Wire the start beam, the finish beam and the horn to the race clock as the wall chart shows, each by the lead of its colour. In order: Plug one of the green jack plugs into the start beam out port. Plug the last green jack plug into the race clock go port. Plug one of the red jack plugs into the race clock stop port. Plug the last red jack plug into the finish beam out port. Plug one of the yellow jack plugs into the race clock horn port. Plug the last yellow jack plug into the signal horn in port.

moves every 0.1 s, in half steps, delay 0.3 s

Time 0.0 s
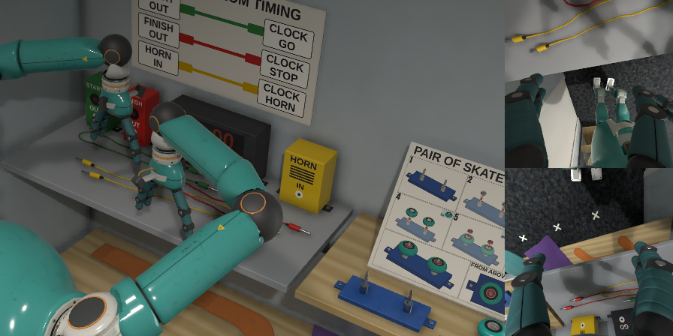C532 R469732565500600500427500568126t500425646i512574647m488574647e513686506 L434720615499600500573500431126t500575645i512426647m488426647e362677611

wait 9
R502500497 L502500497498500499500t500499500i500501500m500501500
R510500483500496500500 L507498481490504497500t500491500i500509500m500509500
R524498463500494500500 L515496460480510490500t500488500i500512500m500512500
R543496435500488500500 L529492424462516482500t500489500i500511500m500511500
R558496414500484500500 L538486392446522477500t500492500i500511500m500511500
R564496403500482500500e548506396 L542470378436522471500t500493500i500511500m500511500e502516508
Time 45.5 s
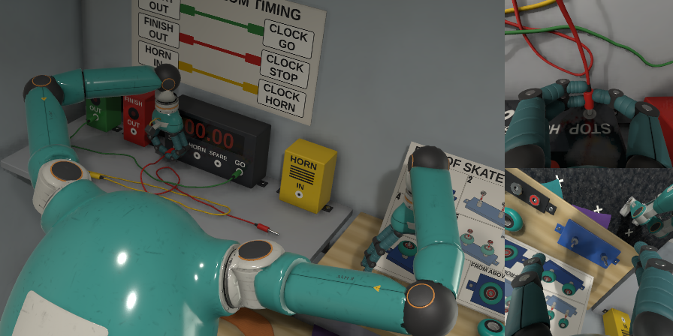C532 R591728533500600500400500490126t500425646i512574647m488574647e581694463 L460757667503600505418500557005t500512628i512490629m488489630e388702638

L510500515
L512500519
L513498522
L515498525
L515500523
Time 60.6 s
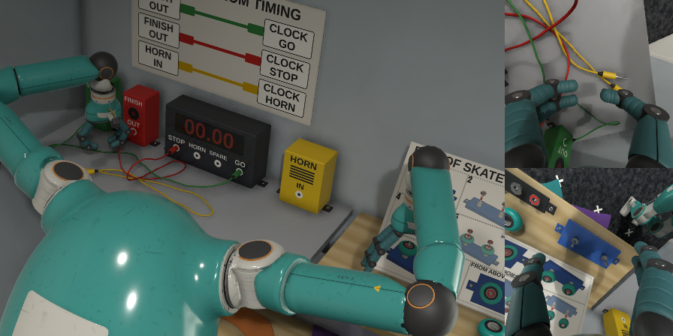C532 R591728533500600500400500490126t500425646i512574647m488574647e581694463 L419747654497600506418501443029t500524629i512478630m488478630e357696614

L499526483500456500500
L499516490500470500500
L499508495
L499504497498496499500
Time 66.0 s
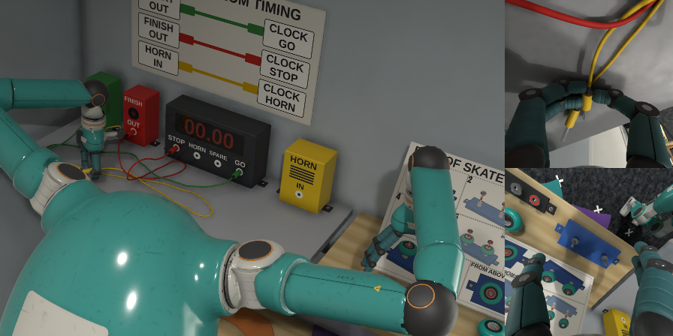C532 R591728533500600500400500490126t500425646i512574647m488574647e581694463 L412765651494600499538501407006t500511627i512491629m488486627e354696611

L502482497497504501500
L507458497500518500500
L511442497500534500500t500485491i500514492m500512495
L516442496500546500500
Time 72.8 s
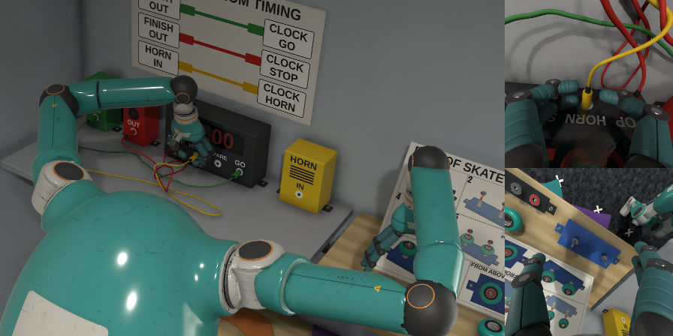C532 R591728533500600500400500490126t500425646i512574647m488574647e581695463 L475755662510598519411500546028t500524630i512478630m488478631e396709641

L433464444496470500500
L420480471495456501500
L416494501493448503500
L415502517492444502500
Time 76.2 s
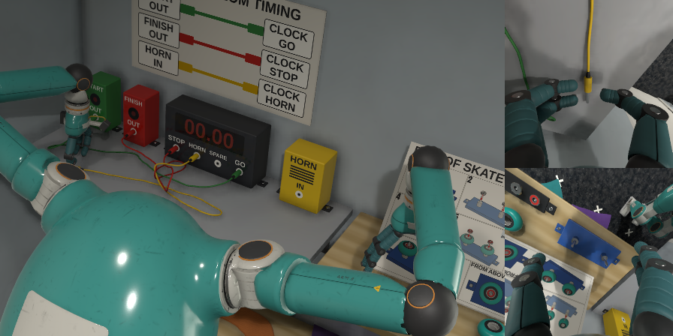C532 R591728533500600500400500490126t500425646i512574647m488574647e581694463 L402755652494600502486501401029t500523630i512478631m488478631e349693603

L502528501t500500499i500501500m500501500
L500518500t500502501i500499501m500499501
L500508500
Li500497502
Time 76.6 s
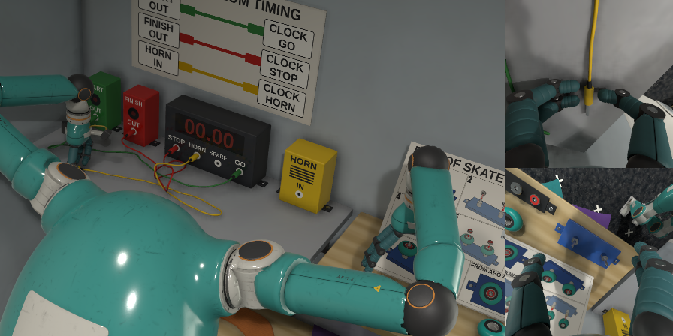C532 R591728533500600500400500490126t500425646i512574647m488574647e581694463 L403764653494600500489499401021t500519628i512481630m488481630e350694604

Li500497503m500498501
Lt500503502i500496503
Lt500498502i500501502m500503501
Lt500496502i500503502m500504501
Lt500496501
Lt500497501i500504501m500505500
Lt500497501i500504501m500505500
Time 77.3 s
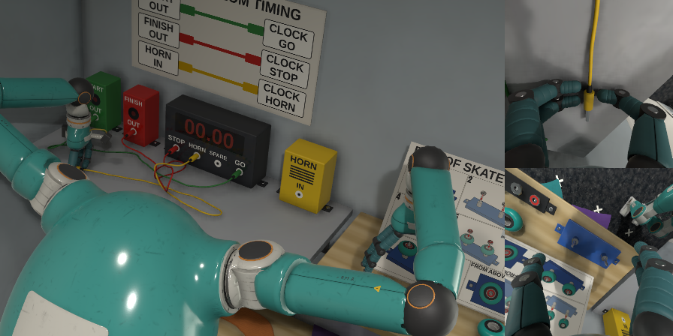C532 R591728533500600500400500490126t500425646i512574647m488574647e581694463 L403765653495600500489500401020t500519628i512482629m488481630e350694605

Li500504501m500505500
Lt500502501i500504501m500499500
Li500504501m500499500
Lt500498499i500501500m500503499
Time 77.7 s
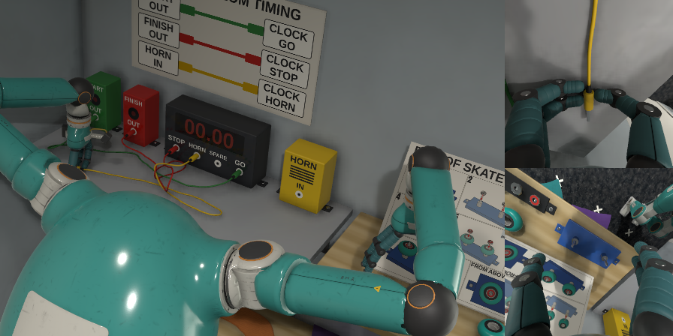C532 R591728533500600500400500490126t500425646i512574647m488574647e581694463 L403765653495600500489500401011t500515629i512487629m488487630e350694605

Lt500491495i500505498m500509496
Lt500484491i500509495m500514493
Lt500484490i500512493m500515492
L499506497499500502500i500512494
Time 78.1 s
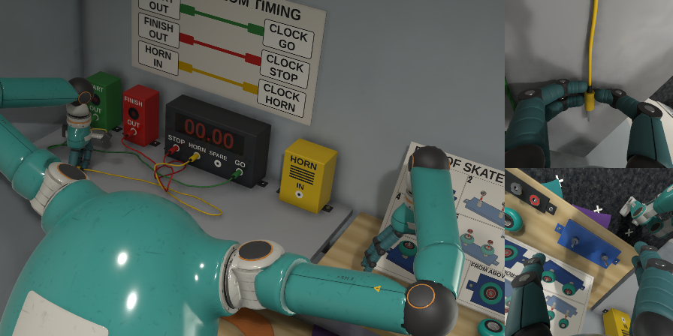C532 R591728533500600500400500490126t500425646i512574647m488574647e581694463 L403765653495600500489500401010t500515629i512490629m488487630e350694605

Lt500485491
hold
hold
L498494499
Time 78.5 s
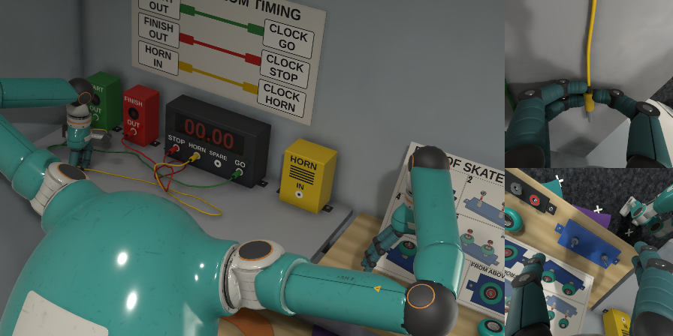C532 R591728533500600500400500490126t500425646i512574647m488574647e581694463 L403765653494600501489500401006t500512627i512490628m488489630e350694605

L501478498500502500500
L509446496500512500500
L523422488500524500500
L555426477500538500500
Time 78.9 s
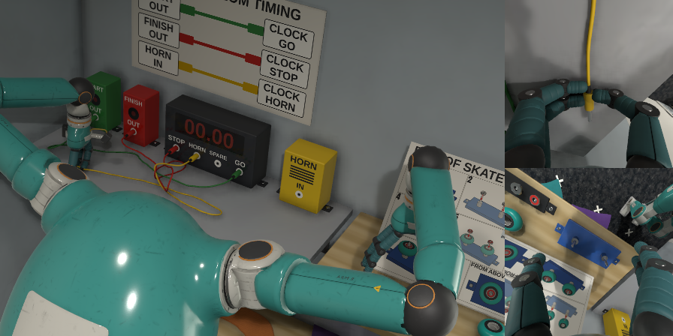C532 R591728533500600500400500490126t500425646i512574647m488574647e581695463 L403764653494600500489500401006t500512628i512490629m488489630e350694605

L586446465499548502500
L604472457499552502500t500484490i500513493m500516491
L611492454500550500500
L614500454498548499500e566520577
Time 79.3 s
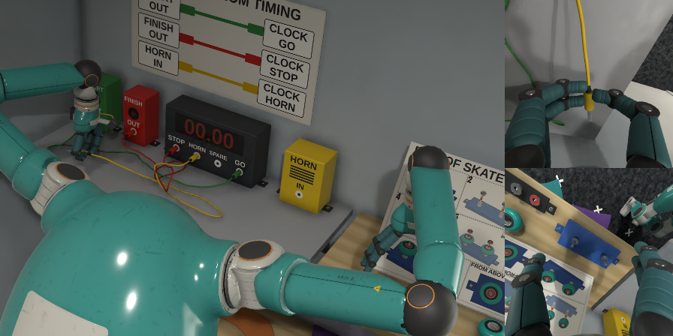C532 R590728533500600500400500490126t500425646i512574647m488574647e581694463 L411750649495600502468500405005t500512628i512490629m488489630e351694606

L614500454498548499500e581514576
L614500454500548500500
L612500452500548500500
L613500455498548499500
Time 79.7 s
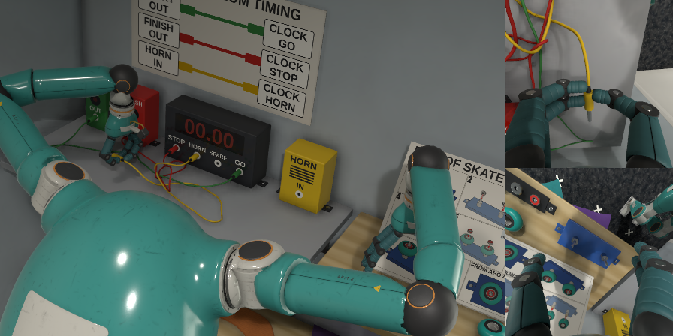C532 R591728533500600500400500490126t500425646i512574647m488574647e581694463 L435748639495600504435500424005t500512628i512490629m488489630e363698622

L614500454498550499500
L614500454500548500500e622508538
L614500454501548498500e626502523
L611500454501548498500e626504512
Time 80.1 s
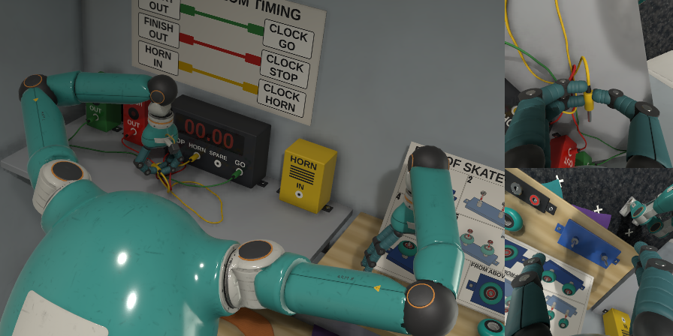C532 R591728533500600500400500490126t500425646i512574647m488574647e581694463 L460748629497600505412499453005t500512628i512490629m488489630e386701637

L611500454498548499500e622508503
L612502452498548499500e622504491
L611500454501548498500
L614500454501550498500
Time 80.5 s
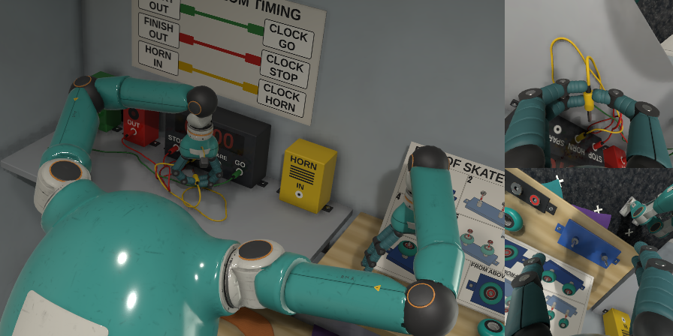C532 R591728533500600500400500490126t500425646i512574647m488574647e581694463 L485748619498600506401499488005t500512628i512490629m488489630e414703643

L613502455500550500500
L611510459500550500500
L607522468501550498500
L588540492499542497500
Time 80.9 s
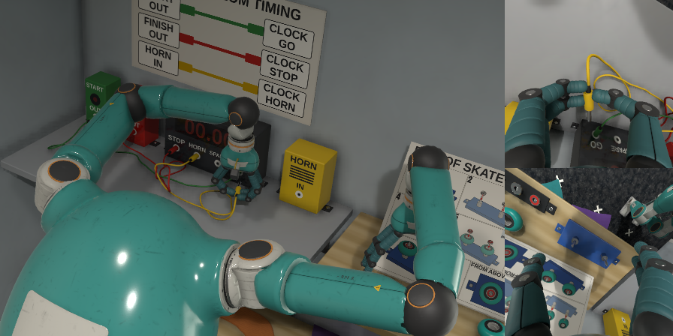C532 R591728533500600500400500490126t500425646i512574647m488574647e581694463 L509748609500600505403499525005t500512628i512490630m488489630e440704639

L565548515499532497500
L537532524499518497500
L517512522
L506502513501500498500
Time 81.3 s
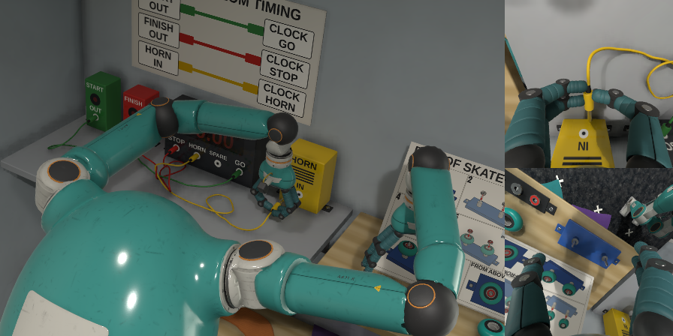C532 R591728533500600500400500490126t500425646i512574647m488574647e581694463 L532755605502600504418499557005t500512628i512490630m488489630e462708628

hold
hold
hold
L507500516501498498500e497492501
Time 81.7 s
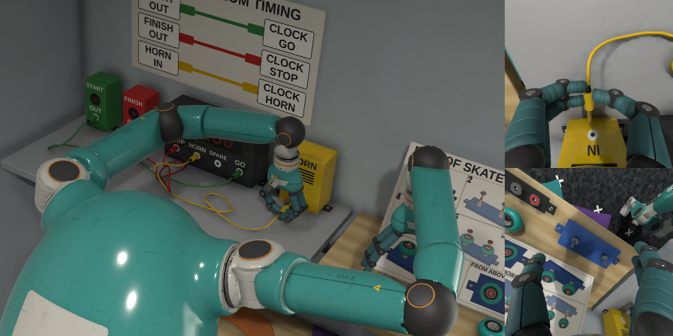C532 R591728533500600500400500490126t500425646i512574647m488574647e581694463 L534757608502600504420499560005t500512628i512490630m488489630e463709628

L515500530
L519500539501498498500
L520502540501496498500
L517500534
L513500524
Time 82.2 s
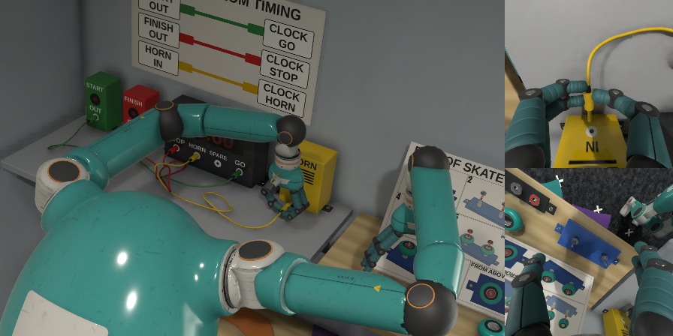C532 R591728533500600500400500490126t500425646i512574647m488574647e581694463 L536757612503600505419500559005t500512628i512490630m488489630e463708628

L512500519500500500500
L510500515
L506500510
hold
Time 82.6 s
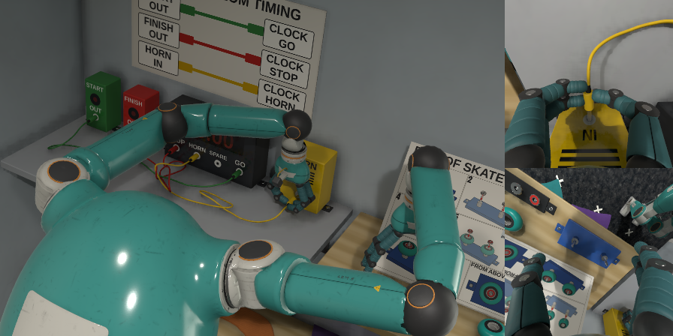C532 R591728533500600500400500490126t500425646i512574647m488574647e581694463 L540757619504600505418500557005t500512628i512490629m488489631e465709626

hold
hold
L505498508
L508498514
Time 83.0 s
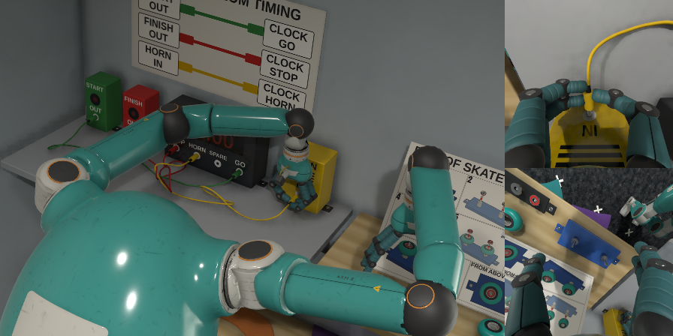C532 R590728533500600500400500490126t500425646i512574647m488574647e581694463 L541757621504600505418500558005t500512628i512490629m488489631e465709626

L510500518
L510500522
L512500526
L514500527
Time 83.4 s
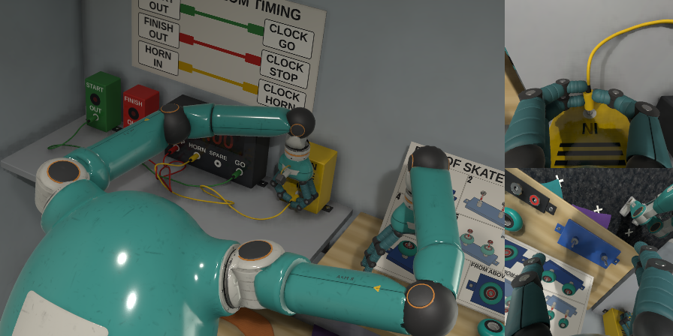C532 R590728532500600500400500490126t500425646i512574647m488574647e581694463 L541757622503600505418500558005t500512628i512490629m488489631e466709625

L509500520
hold
hold
hold
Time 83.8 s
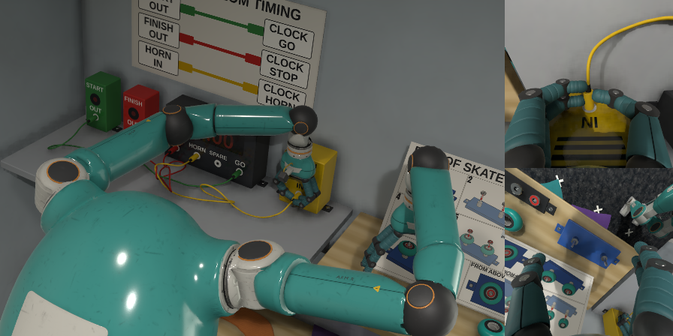C532 R590728532500600500400500490126t500425646i512574647m488574647e581694463 L543757624503600505418500558005t500512628i512490629m488489631e467709624

L501500505
L496500495
L496500495
hold
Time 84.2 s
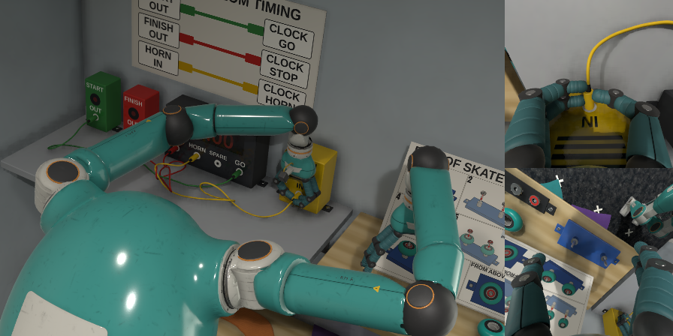C532 R590728532500600500400500490126t500425646i512574647m488574647e581694463 L543757624504600505418500558005t500512628i512490629m488489631e467709624

hold
L499500497m500516491
L500500500t500491494i500506496m500509494
Lt500505500i500492500m500495499
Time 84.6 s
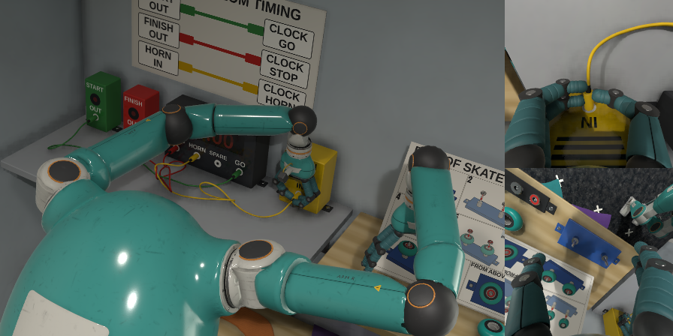C532 R591728533500600500400500490126t500425646i512574647m488574647e581694463 L543757624504600505418500557005t500512628i512490629m488489631e467709625

L498496496t500516502i500486501m500487500
L495488492t500518502i500484501m500485500
L493478489i500487501m500486500
L482464480t500505501m500493500
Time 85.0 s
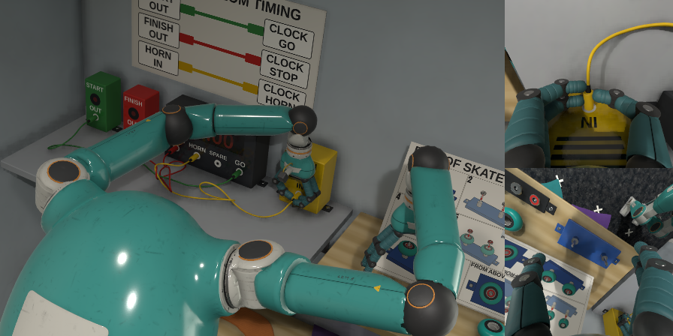C532 R591728533500600500400500490126t500425646i512574647m488574647e581694463 L542757624504600505418500557010t500514628i512487629m488486630e467709625

L465452470500498500500t500501500e475470515
L441448458500496500500i500499500e457468526
L421450449500496500500e442468531
L410452444497494501500e437454528
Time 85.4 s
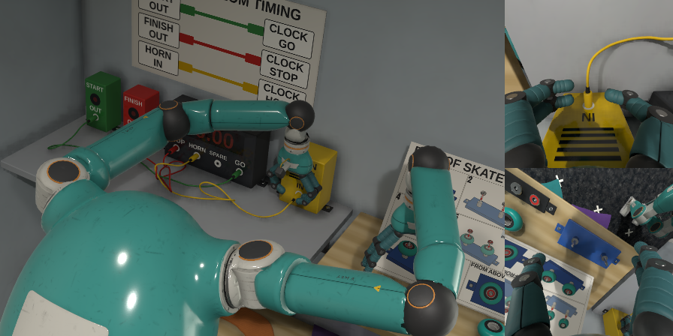C532 R591728533500600500400500490126t500425646i512574647m488574647e581694463 L539751620504600505418500557041t500530630i512472631m488472631e465707626

L407456445497494501500e438452522
L408456443499494502500e441458516
L413460446499494502500e444452508
L433468460e455454501
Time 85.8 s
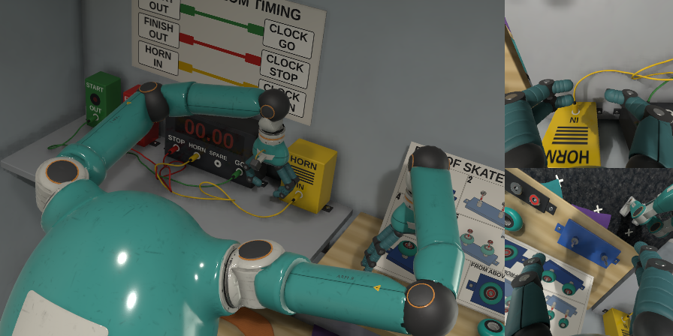C532 R591728533500600500400500490126t500425646i512574647m488574647e581694463 L522740609504600505416501554041t500530630i512472631m488472631e454698632

L455478473498498503500
L479490485498498503500
L493496496
hold
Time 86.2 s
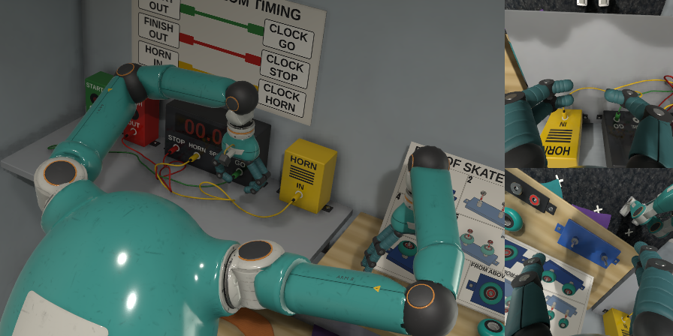C532 R590728533500600500400500490126t500425646i512574647m488574647e581695463 L506732599504600506414501552041t500530630i512472631m488472631e442688634

hold
hold
hold
hold
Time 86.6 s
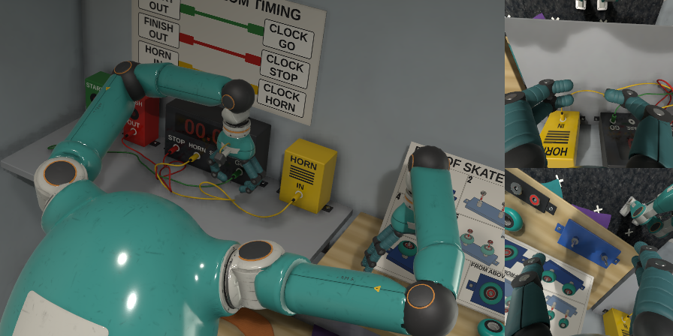C532 R591728533500600500400500490126t500425646i512574647m488574647e581695463 L504731598503600505414500551041t500530630i512472631m488472631e440687634

hold
hold
hold
hold
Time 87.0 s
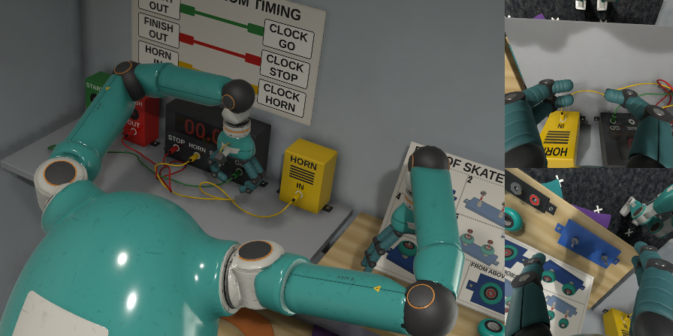C532 R591728533500600500400500490126t500425646i512574647m488574647e581695463 L504731598503600505414500551041t500530630i512472631m488472631e440687634

hold
hold
hold
hold
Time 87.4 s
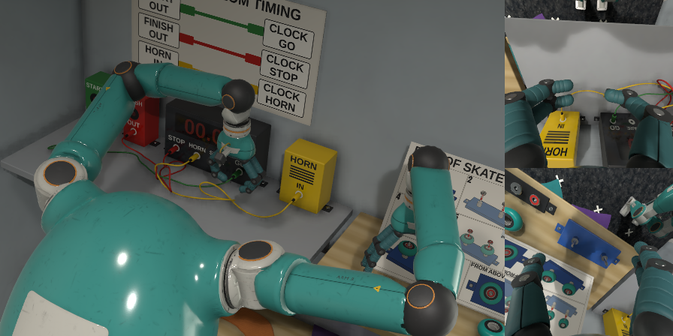C532 R591728533500600500400500490126t500425646i512574647m488574647e581695463 L504731598503600505414500551041t500530630i512472631m488472631e440687634

done
